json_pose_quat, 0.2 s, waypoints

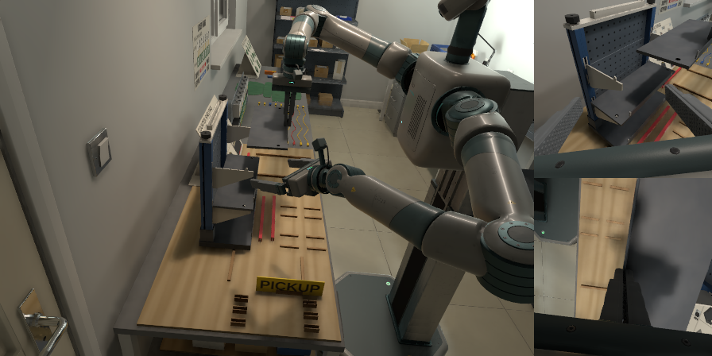R 510 -112 372, 0 -1 -100, 100 1 0, 3. L 543 219 356, 61 -69 -39, -70 -70 13, 128. Base. Camera 550 1064 861, 1 -85 -53, -100 -6 7
{"right": {"position": [0.510, -0.112, 0.372], "rotation": [0.003, 0.702, 0.712, -0.006], "gripper": 0.003}, "left": {"position": [0.543, 0.219, 0.356], "rotation": [0.263, 0.784, -0.287, 0.484], "gripper": 0.128}, "base": [0.000, 0.000, 0.000]}

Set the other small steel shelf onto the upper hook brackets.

{"right": {"position": [0.544, -0.045, 0.368], "rotation": [0.006, 0.702, 0.712, 0.002], "gripper": 0.000}, "left": {"position": [0.542, 0.219, 0.356], "rotation": [0.263, 0.783, -0.287, 0.484]}}
